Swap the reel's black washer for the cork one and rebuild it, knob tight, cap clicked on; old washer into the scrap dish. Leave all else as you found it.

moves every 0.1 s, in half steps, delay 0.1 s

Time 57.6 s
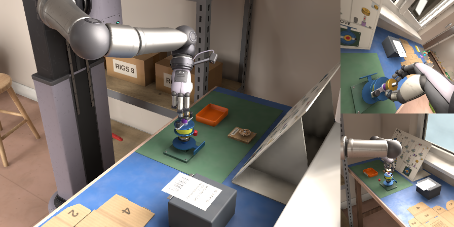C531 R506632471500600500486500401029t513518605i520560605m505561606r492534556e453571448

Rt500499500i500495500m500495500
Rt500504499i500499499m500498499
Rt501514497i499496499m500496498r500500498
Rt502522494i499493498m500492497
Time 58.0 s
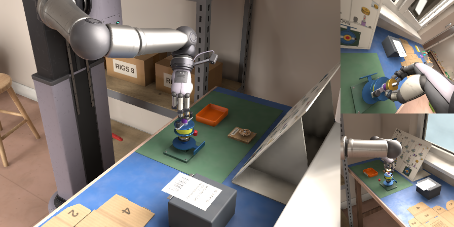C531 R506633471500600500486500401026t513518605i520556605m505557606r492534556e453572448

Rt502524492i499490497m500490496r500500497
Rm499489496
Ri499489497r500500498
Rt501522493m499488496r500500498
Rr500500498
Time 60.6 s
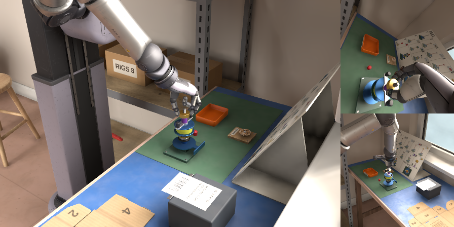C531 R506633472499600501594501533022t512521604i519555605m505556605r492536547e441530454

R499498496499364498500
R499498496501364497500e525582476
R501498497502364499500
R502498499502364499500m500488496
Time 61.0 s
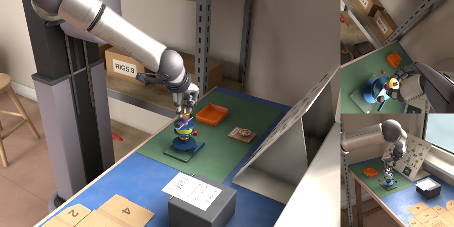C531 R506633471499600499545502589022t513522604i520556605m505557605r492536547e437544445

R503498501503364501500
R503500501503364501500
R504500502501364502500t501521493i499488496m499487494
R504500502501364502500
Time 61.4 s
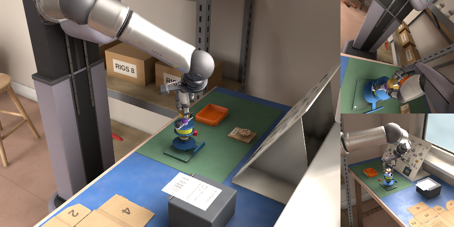C531 R506633471500600499470501596022t513523604i520557605m506558606r492536547e450551448

R502498503501364502500
R502498503501364502500
R502498503501398502500t501513497i499493499m500492498
R502498503500480500500t500503500i500499500m500499500
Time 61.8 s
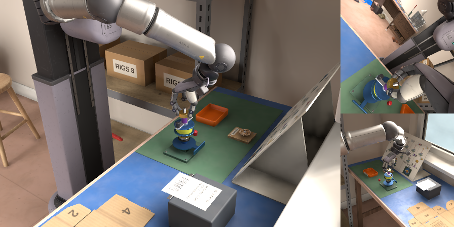C531 R506633471500600500413500549022t512522604i521556605m505557605r492536547e463554457

R499500503500562500500t500499500i500501500m500501500
R499500503500616500500t500498500i500502500m500503500e446504454
R499500503500638500500t500497500i500504500m500503500
R501498502500646500500t500494500i500507500m500506500r500499501
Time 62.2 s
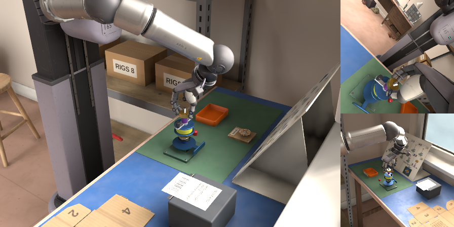C531 R506633471500600499430501572027t512520605i521558605m505560605r492536547e462554456

R499496503500648500500i499506500m500504500r500499504
R499496503502648499500i499503500r500499505
R499496503502650499500r500500505
R499498503502650499500t501500500r500499505
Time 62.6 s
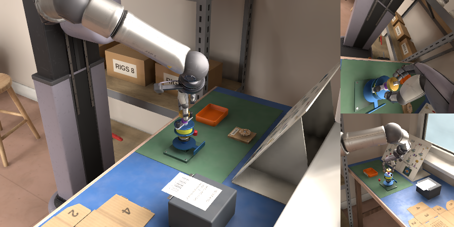C531 R506633471500600498506502600037t512514605i520564605m505564606r492535551e448550447

R501498504502650499500
R502496506503648498500
R503496505502648496500r500500501
R501496502501648497500
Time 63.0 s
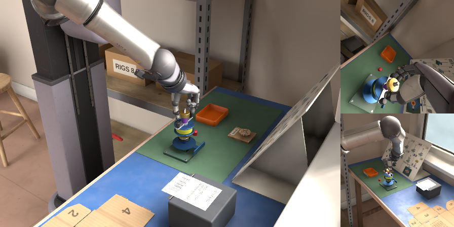C531 R506633472499600500578501563037t513515605i520564605m505564606r492534555e436541446

R501496497499650498500
R500498493497650499500e600420623
R499498491496650498500
R497500492496650501500
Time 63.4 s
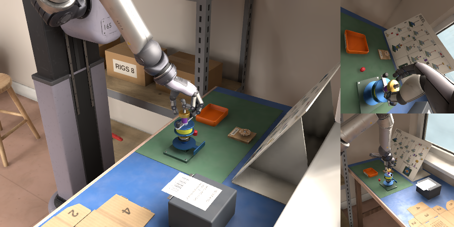C531 R507633472499600502599501484037t513515605i520564605m505564606r492534555e448525461

R497498495496646501500
R497498499497640499500e583494637
R501498502496636498500t500504500i500496500m500495500e559514581
R501500504499638498500t500505500i500495500
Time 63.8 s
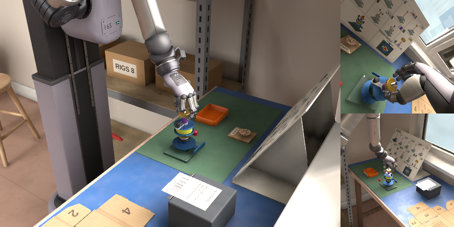C531 R506632470500600500556500417037t513515605i520564605m505564606r492534555e463519485

R497504507500634500500t500501500i500495500m500494500
R497504509504600502500i500495500m500494500
R498502511i500495500m500494500
R498500508503524501500i500495500m500494500
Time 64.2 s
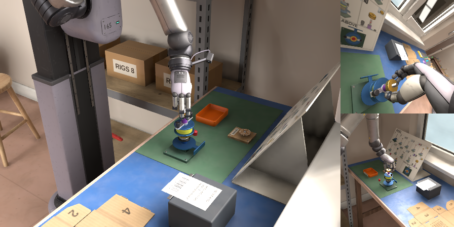C531 R506633470500600499492499400029t512515605i520558605m505557606r492534555e470524489

Ri500495500m500499500
R499500503500502500500t500504499i499498499m500497498
R501500504t501511498i499495498m500494497r500500499
R501500502500478500500t501518496i498491497m500490496r500500497
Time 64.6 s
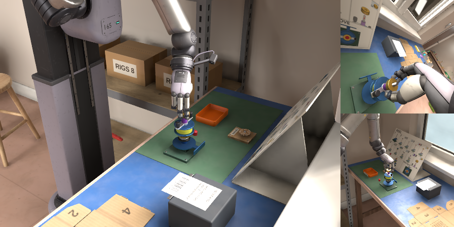C531 R506633471500600500486500401025t513517604i520555606m505556606r492534555e470525488

R501498502500434500500t501515497i499492498m500491497
R501498502500394500500t501511497i499493498m500493497
R499498503500372500500t501509498i499496499m500495498r500500498e464468483
R498498504501364502500t501511498i499496499m500495498r500500498e448480436
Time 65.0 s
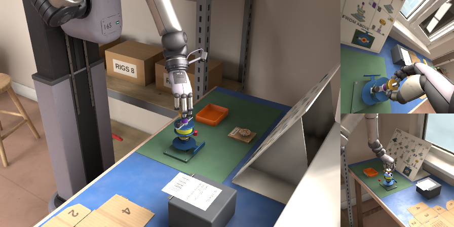C531 R506633470500600499523499403023t513518604i520554605m505554605r492534552e469523489

R499498506501360502500t501513497i499495499m500494498r500500498
R499498506501356502500t500515496i499494498r500500498
R499498506500352500500r500500498
R499498506500350500500r500501498
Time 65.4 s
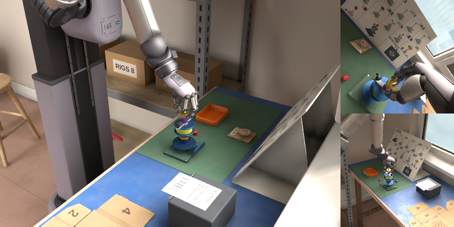C531 R507633471500600500585501447023t514519604i520554605m505554605r492534550e459520477

R498498504499350498500t500514497m500493497r500501498
R497498502499350498500
R496500501497350499500e412606393
R496500498497352499500r500501499
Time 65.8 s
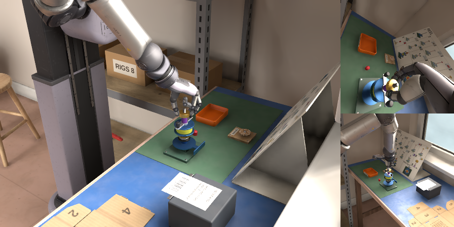C531 R507633472500600501596500529023t512518604i519553605m505554605r492535548e442529455

R495498496497352499500e486604449
R497498495500352500500
R497498495500352500500
R499500498503352501500
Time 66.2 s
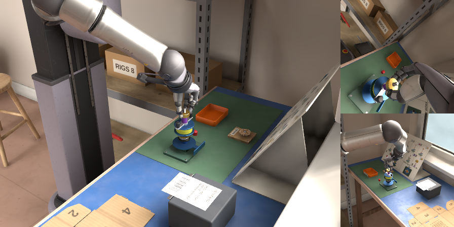C531 R506633471499600499543502590023t514520604i520555605m505555605r492536547e438545445

R499500498503352501500
R500500500501350502500t499511497i499491498m500490497
R500500500501350502500
R501500502499350503500
